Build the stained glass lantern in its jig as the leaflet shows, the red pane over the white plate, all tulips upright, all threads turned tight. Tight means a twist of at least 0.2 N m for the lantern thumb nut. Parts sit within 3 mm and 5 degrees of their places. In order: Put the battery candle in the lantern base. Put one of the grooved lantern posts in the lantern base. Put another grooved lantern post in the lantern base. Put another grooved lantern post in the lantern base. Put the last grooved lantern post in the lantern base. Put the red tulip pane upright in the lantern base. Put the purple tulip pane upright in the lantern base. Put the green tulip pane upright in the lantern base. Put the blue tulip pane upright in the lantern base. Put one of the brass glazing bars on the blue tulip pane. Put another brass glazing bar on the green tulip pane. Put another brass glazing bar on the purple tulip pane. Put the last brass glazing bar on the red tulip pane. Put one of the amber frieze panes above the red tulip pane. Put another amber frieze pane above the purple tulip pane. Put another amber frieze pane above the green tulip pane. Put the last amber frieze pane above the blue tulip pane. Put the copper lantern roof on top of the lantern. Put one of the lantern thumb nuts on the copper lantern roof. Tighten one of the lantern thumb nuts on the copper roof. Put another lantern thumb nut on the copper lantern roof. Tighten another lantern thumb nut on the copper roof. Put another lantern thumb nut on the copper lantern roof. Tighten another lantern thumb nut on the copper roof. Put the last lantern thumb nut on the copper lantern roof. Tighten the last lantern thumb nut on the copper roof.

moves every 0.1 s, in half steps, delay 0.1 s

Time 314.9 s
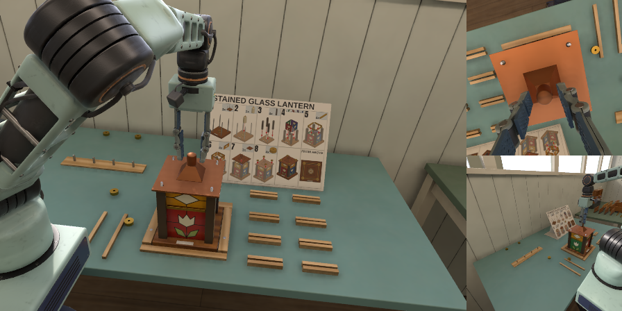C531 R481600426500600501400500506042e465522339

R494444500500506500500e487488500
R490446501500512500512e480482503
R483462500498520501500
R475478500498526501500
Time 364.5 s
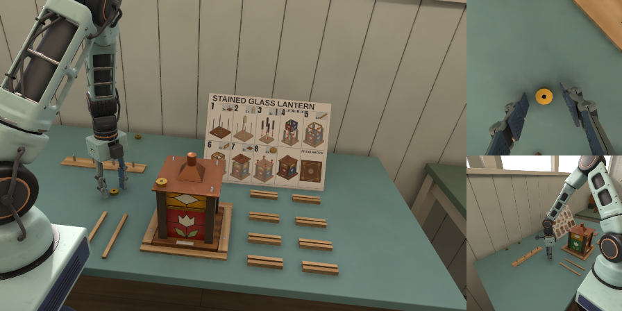C531 R418658458500600500560500580054e438516411

hold
R500500500500498500460
R500500500500498500460
R500500500500500500460
R500500500500502500460
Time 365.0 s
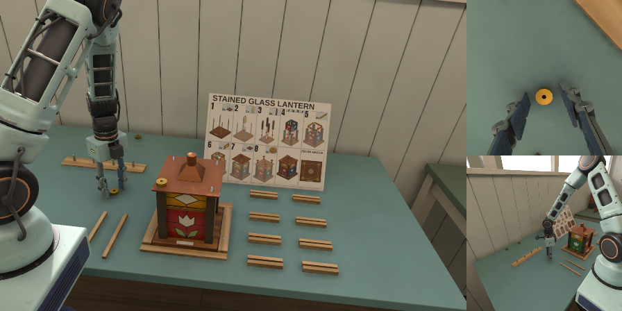C531 R418658458500600500560500580044e438516411

R500500500500500500469
hold
hold
hold
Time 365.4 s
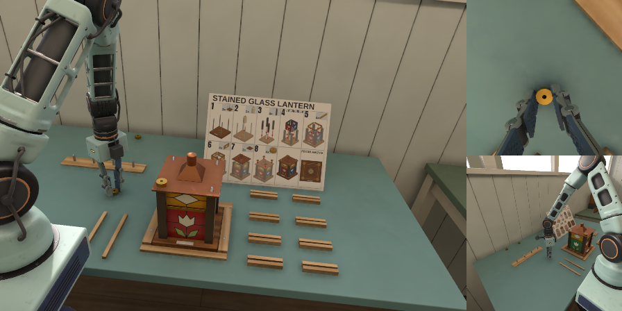C531 R418658458500600500560500580023e438516411

R500490500
R502480499
R510464499500496500500
R521448495500490500500
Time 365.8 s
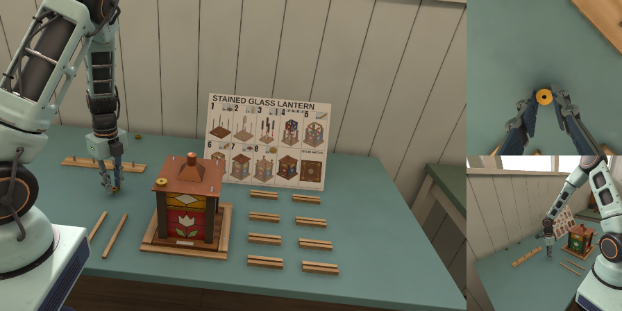C531 R418655458500600500559500581023e438515409

R535432492498482501500
R547422490498476501500
R557416489498472501500e507472423
R561416487500470500500e502476427
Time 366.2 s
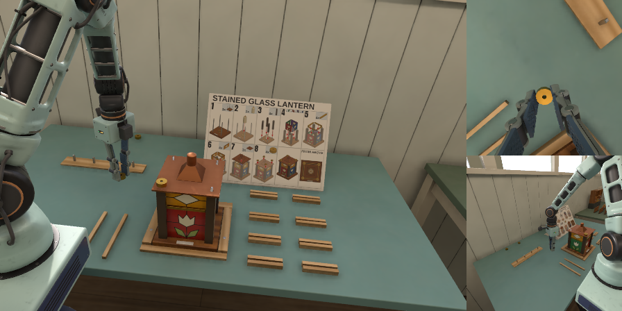C531 R427639456500600500547500588023e439509396

R563416487499468498500e494476432
R565414486497468499500e488480441
R567414485497468499500e486484448
R566418488498468501500
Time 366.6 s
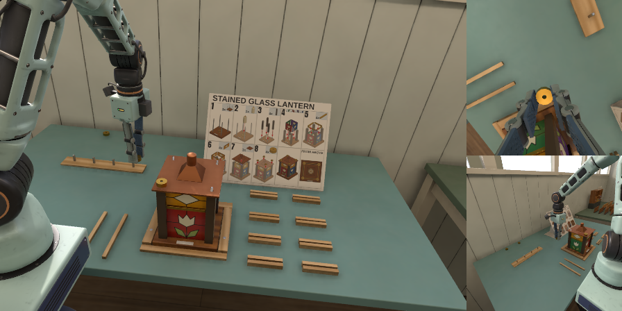C531 R441620453500600500524500597023e437503380

R566426488498466501500
R569436487497466499500
R571452486499466498500
R573466485500464500500e530510481
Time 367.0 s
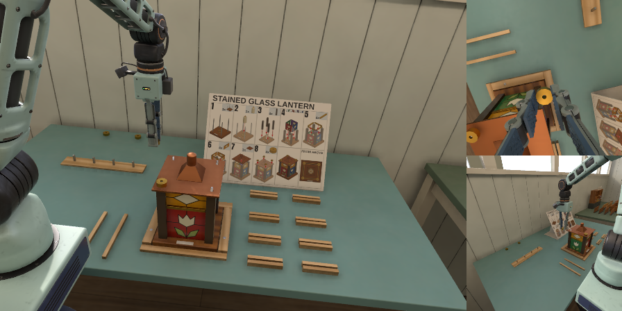C531 R455605450500600500499500600023e435501372

R575484485498464501500e545516484
R575496485499464498500e550518487
R575502485499462498500e550522487
R575506485499464498500e549524487
